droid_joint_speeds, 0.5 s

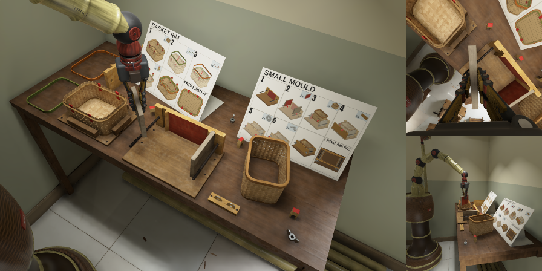R joints -16 19 35 76 0 50 113, 635 168 203, 0 -1 -100, 99 -13 0, 15. Torso joints 288. Base. Camera 474 -556 869, 34 57 -75, 89 -45 6

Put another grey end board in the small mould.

[0.08, 0.05, -0.01, -0.04, 0.02, -0.04, 1.41, 1.00, 0.000, 0.000, 0.000, 0.000]
